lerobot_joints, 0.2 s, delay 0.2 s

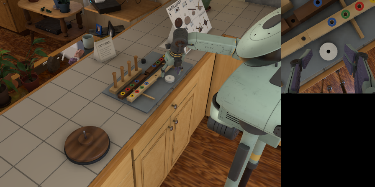R joints 89 105 -69 120 -81 91 60, 635 -194 62, 27 -13 -95, -43 -90 0, 76. Torso joints 618. Base. Camera -13 738 869, 52 -56 -64, -75 -66 -3
{"j1.pos": 89.3, "j2.pos": 105.2, "j3.pos": -69.2, "j4.pos": 120.3, "j5.pos": -81.3, "j6.pos": 90.6, "j7.pos": 59.8, "grip.pos": 63, "t1.pos": 618.3, "forward.pos": 0.0, "left.pos": 0.0, "turn_left.pos": 0.0}

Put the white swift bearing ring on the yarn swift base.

{"j1.pos": 89.2, "j2.pos": 103.5, "j3.pos": -70.8, "j4.pos": 121.5, "j5.pos": -83.5, "j6.pos": 90.1, "j7.pos": 60.3, "grip.pos": 63, "t1.pos": 618.3, "forward.pos": 0.0, "left.pos": 0.0, "turn_left.pos": 0.0}
